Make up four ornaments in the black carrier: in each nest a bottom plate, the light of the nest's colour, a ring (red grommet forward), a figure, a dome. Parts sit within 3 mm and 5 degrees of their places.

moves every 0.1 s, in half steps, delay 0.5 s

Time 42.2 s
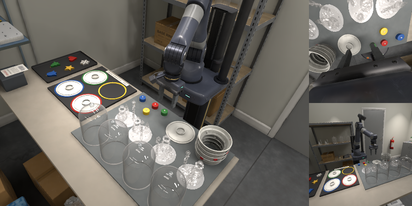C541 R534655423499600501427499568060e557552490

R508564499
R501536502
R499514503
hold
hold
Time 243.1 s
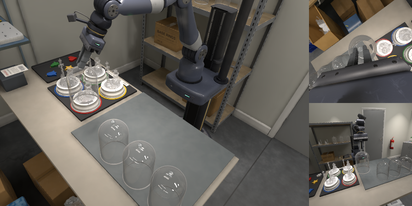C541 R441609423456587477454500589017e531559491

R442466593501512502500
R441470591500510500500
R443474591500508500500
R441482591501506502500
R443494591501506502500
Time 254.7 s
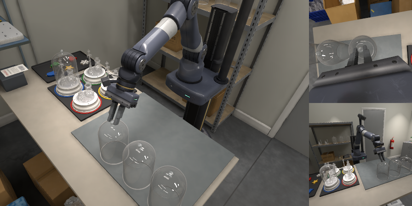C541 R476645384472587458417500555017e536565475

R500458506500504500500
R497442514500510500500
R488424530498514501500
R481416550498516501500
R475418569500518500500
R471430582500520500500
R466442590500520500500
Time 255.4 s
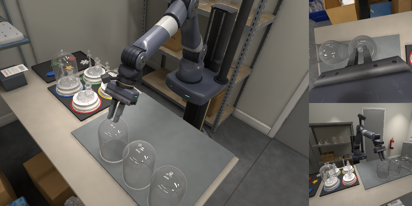C541 R476639385472587459418500557017e538563477

R466450596500518500500
R467458598500518500500
R466464601500518500500
R464468602501518502500
R464470602501520502500
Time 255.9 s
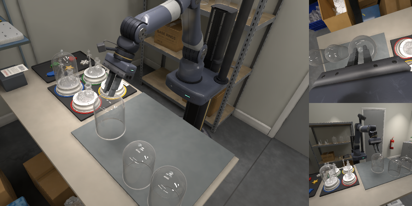C541 R470619401465587464429500570017e542555490

R465472604500520500500
R465474604500518500500
R463474604502518499500
R464472602502520499500
R464472602500520500500
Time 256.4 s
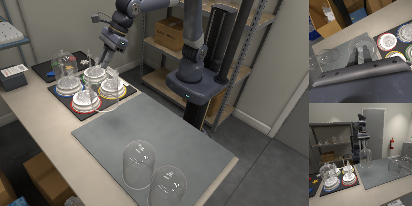C541 R461610425460586469440500580017e545551501

R465472604501518502500
R463474604501518502500
R463474604500520500500
R465476604500520500500
R465476605500520500500
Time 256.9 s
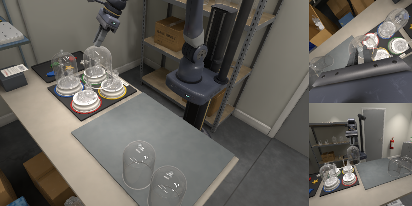C541 R450603453456587478455500589017e548548510

R465480604500518500500
R463484604501518502500
R465494604502520499500
R469504598502518499500
R475522574501516502500
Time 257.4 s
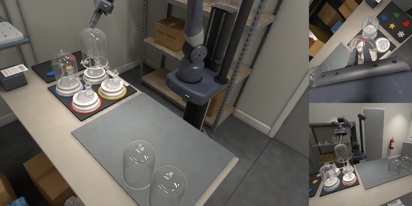C541 R440596481452587485472501596017e548548516

R484540547501512502500
R493558522500506500500
R501572508
R503576501
R502576499
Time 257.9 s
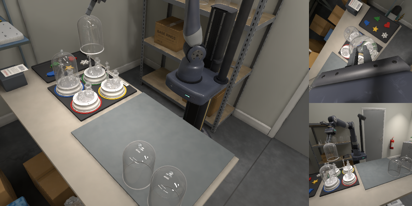C541 R429594510450587495490500599017e542549520

R501574497
R501568497
R502558499
R503546501
R503536501
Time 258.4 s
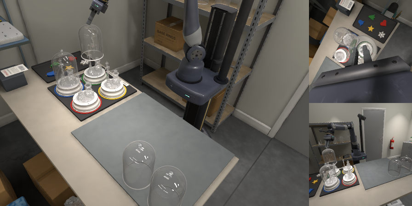C541 R428612515450587497494500600017e540550521

R502526499
hold
hold
R501498502
hold
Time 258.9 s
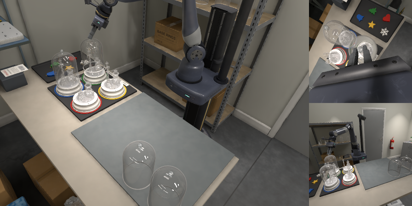C541 R428627515450587497494500600017e537551521

hold
hold
R502498499
R503498497
hold
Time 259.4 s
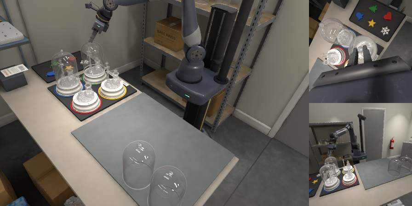C541 R428631515450587497494500600017e536551521

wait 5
R501500502
R501504504
R501508504
R501508502
R502508499
R502510499
hold
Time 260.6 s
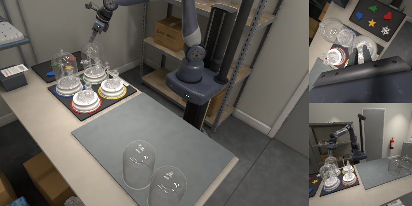C541 R428631514450587497494500600017e536551520

hold
R503502501500500500519
hold
R500500500
hold
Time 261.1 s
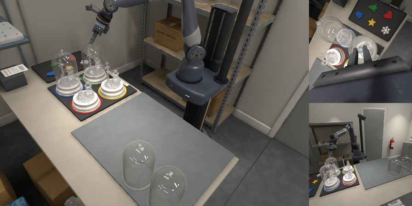C541 R428634515450587497494500600017e535551521

hold
R501492502
R501482502
R502470499
R502462499
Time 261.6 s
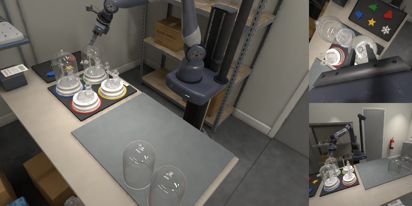C541 R428634515450586497494500600036e535551521

R509458484500496500500
R518460463500490500500
R529468431500484500500
R543480404500480500500
R550492391500478500500
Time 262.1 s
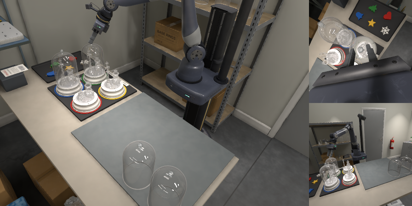C541 R428631515450587497494500600036e536551521

R554498385500476500500
R552502386500476500500
R552506386500478500500
R552506386499478498500
R553506387497476499500
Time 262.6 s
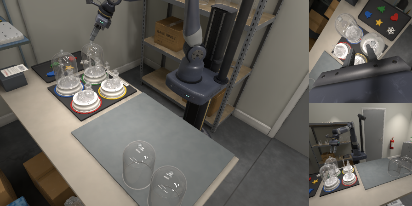C541 R434622501451587492483500599036e544549518

R552508386498476501500
R553508387500476500500
R553508387499476498500
R552508386497476499500
R551508386498476501500
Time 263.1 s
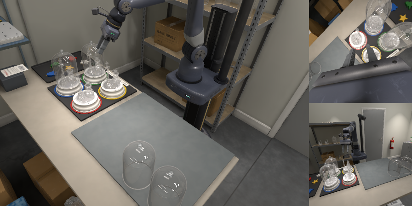C541 R451623466454587481461500592036e550548513

R553508387500476500500
R553508387499476498500
R553506387497476499500
R554506389498476501500
R554508389500476500500
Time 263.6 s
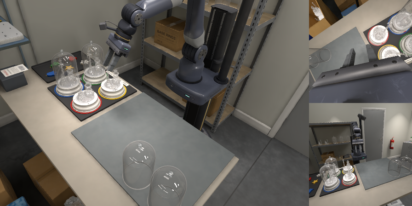C541 R464625438459587472443500582036e549549507

R553510387500476500500
R552510390498478501500
R554512389497476499500
R554514389497476499500
R552520394500478500500
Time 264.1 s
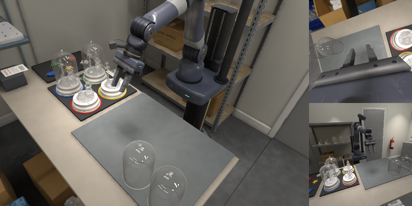C541 R479627407466587463426500568036e547552494

R547524405500480500500
R537530428498482501500
R522530457497486499500
R510520481
hold
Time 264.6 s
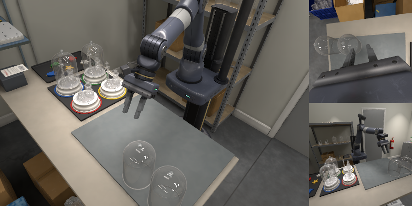C541 R494631376475587457413500550036e545561476

hold
R500498504
hold
hold
hold
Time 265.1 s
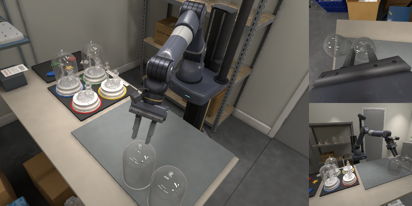C541 R503638359482587454407500537036e544571463

hold
R500496504
R498496507
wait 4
R500504504
R500508504
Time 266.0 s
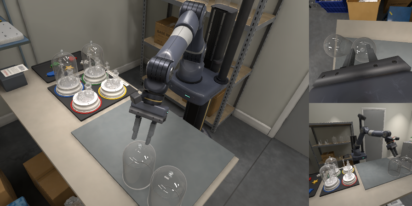C541 R502638359482587454407500537036e544571463

R498508505
R498508505
R500510504
R501510502
R501510502
R500510504
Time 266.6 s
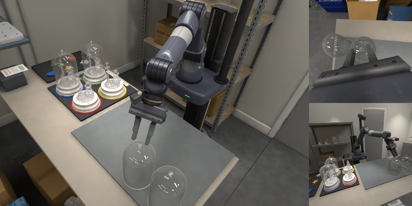C541 R502640360482587454407500537036e544571464

R500510504
R499508503
R501508502
hold
R501500504
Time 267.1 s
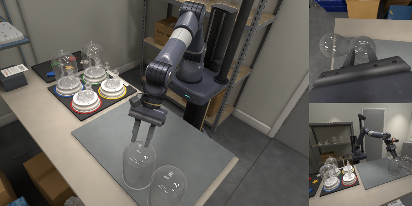C541 R502643360482587454407500538036e544571463

hold
hold
R499498503500500500490
R501498502
hold
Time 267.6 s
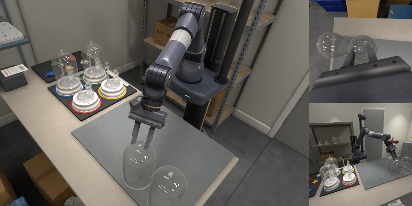C541 R502645360482587454407500538036e544572463

hold
R501498504498500501474
hold
R499496503500500500500
hold
hold
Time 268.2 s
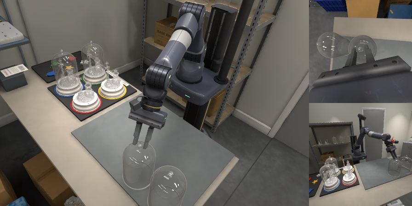C541 R502645360482587454407500538026e544572462

R501498504
hold
hold
hold
R501488502
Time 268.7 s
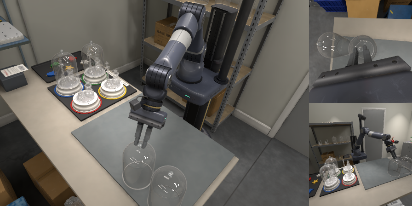C541 R502645360481587454407500538017e544572463

R498476505
R491462516500504500500
R479452529500510500500
R466444550498514501500
R451444568500516500500
R443446580500516500500
R441452581500518500500
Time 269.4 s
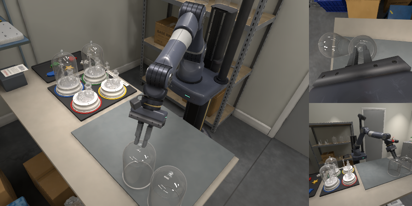C541 R502642360481587454407500538017e544571464

R440454583500518500500
R440456583500518500500
R439458586500518500500
R441460585501518502500
R441460585501518502500
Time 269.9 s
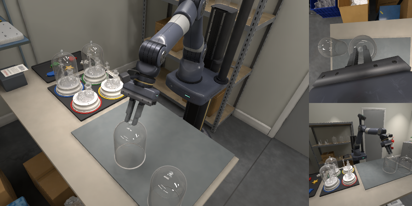C541 R492630374476587456413500549017e543563473

R439460586500518500500
R439460586500518500500
R440460583500518500500
R440460583500518500500
R441462585500516500500
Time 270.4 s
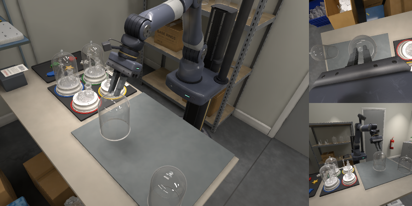C541 R475619396469587461422500563017e542557486

R439462586501518502500
R439462586501518502500
R441464585500518500500
R439466588500518500500
R441474585500518500500
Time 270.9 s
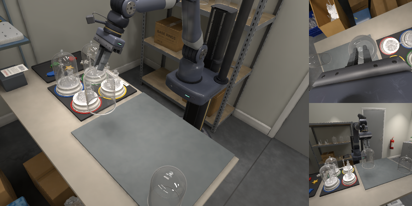C541 R458608418463587467434500575017e540554496

R443482580500516500500
R454498565501514502500
R467516547501510502500
R486544525500506500500
R497566508
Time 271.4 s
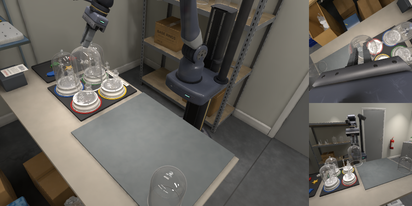C541 R439598443458587474448500586017e535554503

R503574501
R503576501
R503572501
R503568501
R503558501
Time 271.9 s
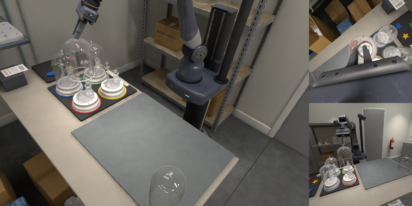C541 R430601456455587478457500590017e532554505

R501548502
R501536502
R501524502
R503510501
hold
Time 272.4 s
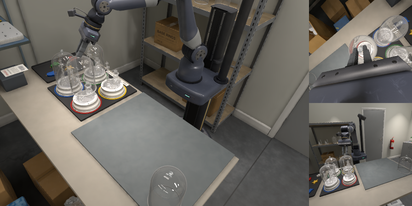C541 R430622456455587478457500590017e531555504

hold
hold
hold
hold
R502500499
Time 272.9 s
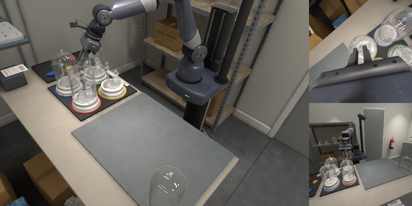C541 R430631456455587478457500590017e529556503

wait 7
R501502504
R502506506
R501508504
R501510502
R501510502
R501506502
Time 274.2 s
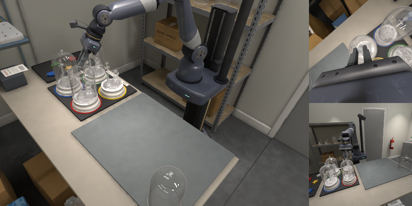C541 R430631455455587478457500590017e529556503

hold
hold
hold
R501498502500500500519
hold
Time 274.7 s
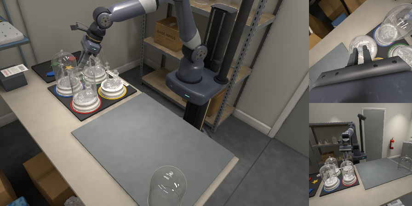C541 R430634456455587478457500590017e528556503

hold
hold
R502496499
R502488499
R501476502
R501466502
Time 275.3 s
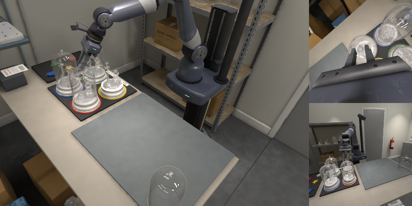C541 R430634456455587478457500590036e528556503

R504460499500498500500
R516460481500494500500
R532462460500490500500
R553472432500486500500
R568484414500482500500
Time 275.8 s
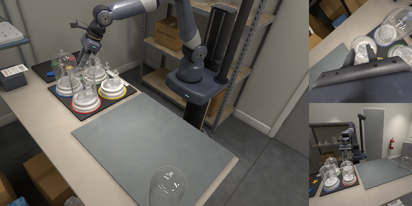C541 R430630456455587478457500590036e529556504

R577494404500480500500
R578500402500478500500
R577504400500478500500
R576506402498480501500
R578508402498480501500
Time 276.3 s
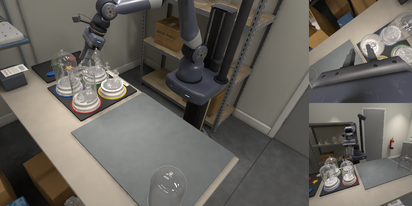C541 R441621442457587474447500585036e535554502

R579508403499480498500
R578508402499478498500
R576508402500478500500
R576508402500480500500
R577506404498480501500
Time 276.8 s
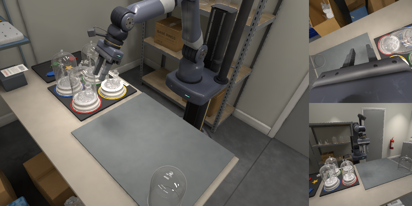C541 R460622418462586467434500575036e540554496

R577508404497480499500
R579508403499480498500
R579508403500478500500
R577506404498478501500
R577508404497480499500
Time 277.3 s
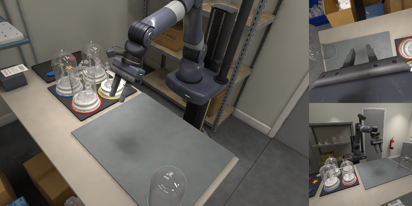C541 R481625391469587461420499561036e543557485

R576510407500480500500
R576514407500480500500
R576516407498480501500
R573522410497480499500
R564528422497482499500
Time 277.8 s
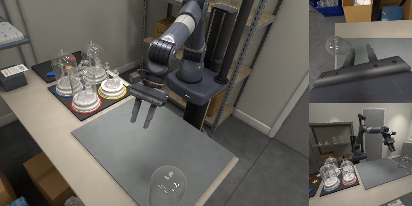C541 R505628361479587455409500542036e547567466

R544530447498486501500
R525526471498490501500
R510514488
R503504497
hold
